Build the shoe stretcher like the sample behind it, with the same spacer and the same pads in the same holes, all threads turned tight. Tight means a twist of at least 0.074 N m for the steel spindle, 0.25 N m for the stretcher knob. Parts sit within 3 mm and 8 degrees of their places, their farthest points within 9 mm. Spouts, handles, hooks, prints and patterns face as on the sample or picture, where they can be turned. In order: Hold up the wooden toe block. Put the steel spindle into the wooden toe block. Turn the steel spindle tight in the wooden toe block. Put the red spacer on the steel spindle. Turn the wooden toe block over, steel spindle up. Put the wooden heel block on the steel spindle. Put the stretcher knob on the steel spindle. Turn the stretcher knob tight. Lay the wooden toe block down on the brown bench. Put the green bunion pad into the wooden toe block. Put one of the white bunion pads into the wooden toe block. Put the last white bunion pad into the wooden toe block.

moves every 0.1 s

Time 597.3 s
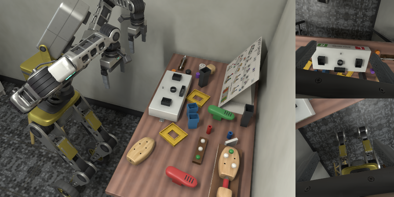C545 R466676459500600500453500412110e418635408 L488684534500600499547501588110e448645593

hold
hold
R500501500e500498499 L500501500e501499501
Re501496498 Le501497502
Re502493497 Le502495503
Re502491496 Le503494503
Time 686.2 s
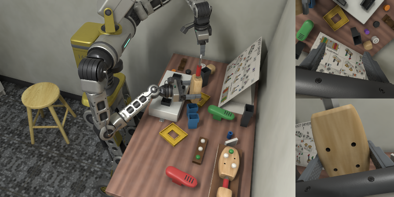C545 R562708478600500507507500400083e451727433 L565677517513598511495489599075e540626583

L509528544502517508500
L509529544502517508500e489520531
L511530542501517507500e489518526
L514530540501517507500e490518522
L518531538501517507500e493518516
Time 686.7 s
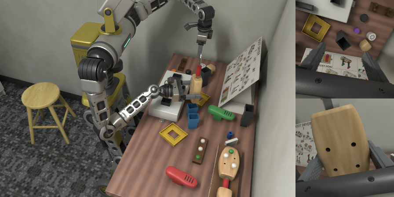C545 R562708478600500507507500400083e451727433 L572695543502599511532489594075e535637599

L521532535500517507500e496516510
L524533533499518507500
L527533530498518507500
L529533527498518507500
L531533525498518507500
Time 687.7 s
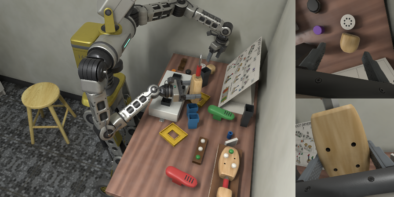C545 R562708478600500507507500400083e451727433 L599734572482598509580509559075e543658589

L502527502500502500500e505512489
L500513499
L500503499
hold
hold
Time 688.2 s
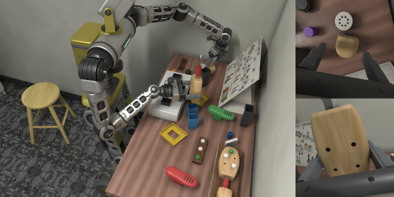C545 R562708478600500507507500400083e451727433 L600741573482598509581509557075e545661586

L499509500
L499519501
L498526502
L498528502
L498524501500501500500
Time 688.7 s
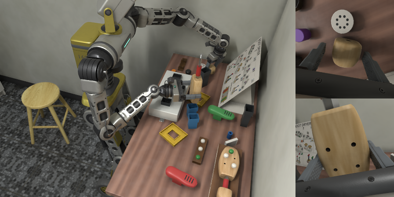C545 R562708478600500507507500400083e451727433 L599753574482598509581510557075e545667583

L499518501
L499510500
hold
hold
L500500501500500500460
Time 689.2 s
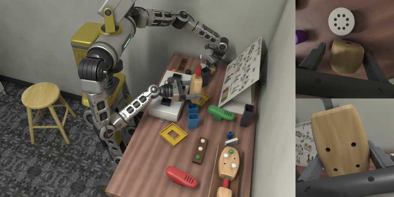C545 R562708478600500507507500400083e451727433 L599756574482598509582509557072e545670581

L500500501500500500460
L499500500500500500460
L500500500500500500490
L500500500500500500490
L500500500500500500490
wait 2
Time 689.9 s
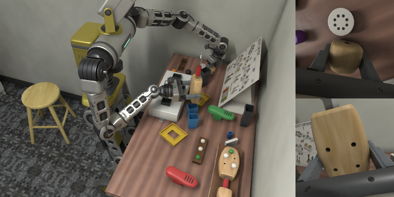C545 R562708478600500507507500400083e451727433 L599756574482598509582510557054e545670581

hold
hold
L500486500
L500472499500499499500
L499459497499498496500e494468524
L498452494499496493500
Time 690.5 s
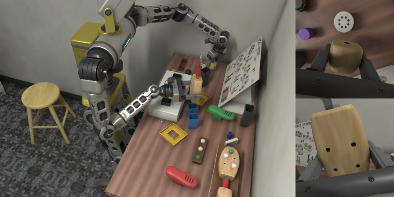C545 R562708478600500507507500400083e451727433 L599746573485599508581507558054e544663587

L498449491499493490500
L498449489498492488500
L497449488498492487500
L497449488498492486500
L498449488498492486500e483482518
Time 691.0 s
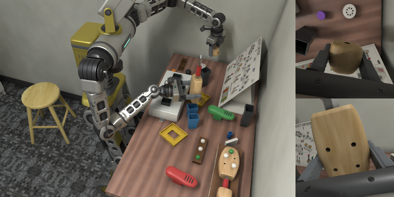C545 R562708478600500507507500400083e451727433 L598715567511599505570489570054e534649603

L498450488498492487500e485484514
L498450489498492486500e487487511
L498449489498492486500e489490509
L497448489498492486500e491489506
L497449489498492486500e493489504
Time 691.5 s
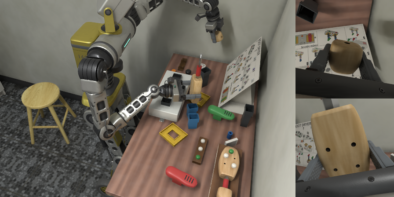C545 R562708478600500507507500400083e451727433 L597687561536593505554475580054e526642609

L497449488498492486500e495488501
L496449486498492486500e498486498
L493452480497492485500e500487496
L491456474496492484500e502485493
L487464468494492484500e504485490
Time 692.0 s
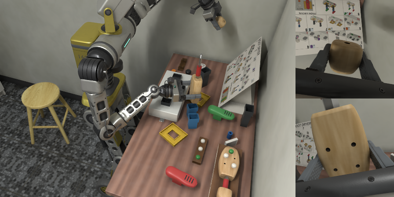C545 R562708478600500507507500400083e451727433 L593661550560580508532467589054e525634608

L484470461493493484500e507484487
L481479457493495485500e511484482
L480486455492496486500e513484478
L480491454492496486500e515484473
L479492454492496486500e516483466
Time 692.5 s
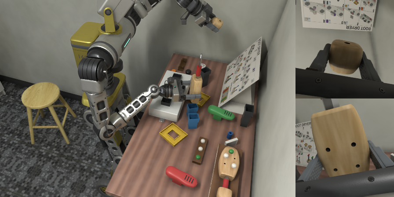C545 R562708479600500507507500400083e451727434 L583652526580560505514473595054e531625597

L478493453492496486500e517482460
L478492453491496486500e516481454
L479492454491497486500e513483448
L478492454492497487500e506479443
L478492454492496487500e494469438
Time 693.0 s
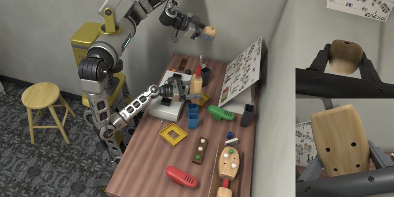C545 R562708479600500507507500400083e451727434 L572648503591541503503485599054e539615570

L478491454492496486500e481463435
L477492455492497486500e472466435
L478494457492497488500e466473438
L484501468494498491500e471483451
L490508481497499494500e480492467
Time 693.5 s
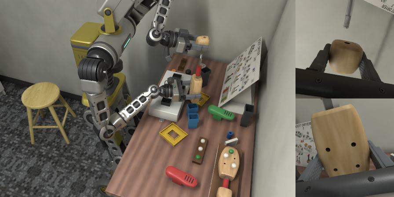C545 R562708478600500507507500400083e451727434 L561646479598517506494499600054e525599537

L496507493e490498483
hold
hold
L500503500501500501500e497499498
L500506499501499501500e495498495
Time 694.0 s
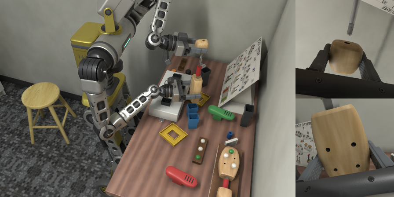C545 R562708479600500507507500400083e451727434 L560648478598517506494499600054e522598532

L500506500e494498494
L500507500e495498495
L500509500500500501500e498500496
L500509501499500502500
L499506500
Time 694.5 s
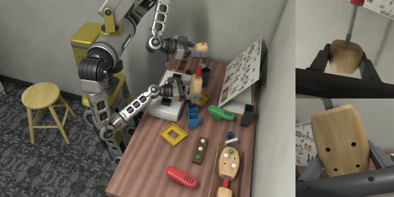C545 R562708478600500507507500400083e451727433 L561653478598519507493499600054e521598530

L499502500
hold
hold
L502505502497500502500
L503510503494500505500
L502511502
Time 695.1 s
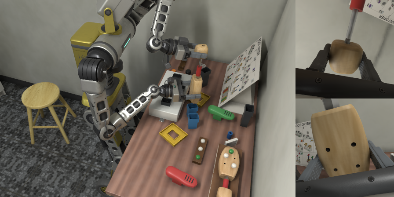C545 R562708478600501507507500400083e451727433 L561655478597522506493502600054e523599531

L500511501
L499507500500500500500
hold
L500500501
hold
